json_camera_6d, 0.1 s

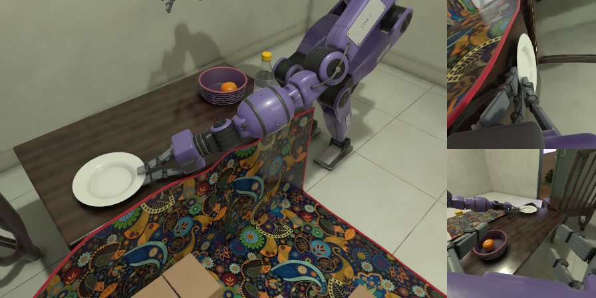R -151 -538 1282, -14 84 -53, -95 4 32, 128. L -219 61 980, -91 41 10, -36 -63 -69, 4. Camera 745, 0 -73 -68
{"right": {"position": [-0.151, -0.538, 1.282], "rotation": [-0.287, -0.546, -0.787, -0.948, 0.043, 0.316], "gripper": 0.128}, "left": {"position": [-0.219, 0.061, 0.980], "rotation": [0.214, 0.660, -0.720, -0.359, -0.632, -0.686], "gripper": 0.004}}

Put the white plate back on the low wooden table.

{"right": {"position": [-0.151, -0.538, 1.282], "rotation": [-0.287, -0.546, -0.787, -0.948, 0.043, 0.316], "gripper": 0.128}, "left": {"position": [-0.219, 0.062, 0.980], "rotation": [0.214, 0.661, -0.720, -0.361, -0.631, -0.687], "gripper": 0.024}}
